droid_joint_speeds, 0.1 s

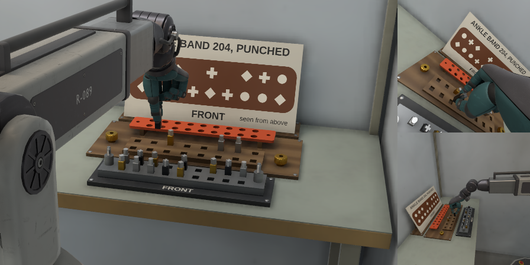R joints -18 85 115 2 -47 -3, 715 242 102, 2 1 -100, 93 36 2, 0, tips 15 38 122, 16 60 122, 7 32 75, -8 28 66, -17 31 57. Torso joints 696. Base. Camera -280 -465 604, 78 48 -41, 53 -84 3

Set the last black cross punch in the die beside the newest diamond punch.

[0.31, -0.02, -0.140, 0.26, 0.00, -0.42, 1.00, 0.000, 0.000, 0.000, 0.000, 0.000, 0.000, 0.000, 0.000, 0.000, 0.000, 0.000, 0.000, 0.000, 0.000, 0.000, 0.000, 0.000, 0.000, 0.00]
